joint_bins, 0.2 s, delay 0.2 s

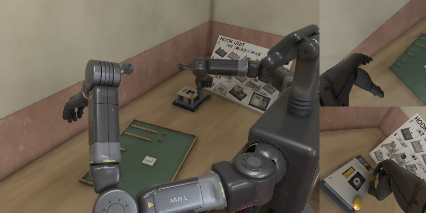R joints 78 50 -76 86 44 -102 104, 550 -397 64, 1 0 -100, 29 -96 0, 8, tips 15 32 106, 18 64 107, 7 45 63, -10 43 56, -22 42 51. L joints 88 57 -41 101 71 -106 33, 480 333 325, 0 0 -100, -100 0 0, 96, tips 15 12 123, 21 -106 124, 4 -106 125, -13 -107 122, -28 -104 102. Torso joints 287. Base. Camera -126 750 845, 53 -65 -55, -78 -63 -1

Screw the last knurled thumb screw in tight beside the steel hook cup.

128 129 127 130 128 129 126 23 128 126 128 128 129 128 128 128 128 128 128 128 128 128 128 128 128 128 128 128 128 128 255 128 128 128 128 128 128 128 128 128 128 128 128 128 128 128 128 128 128 128
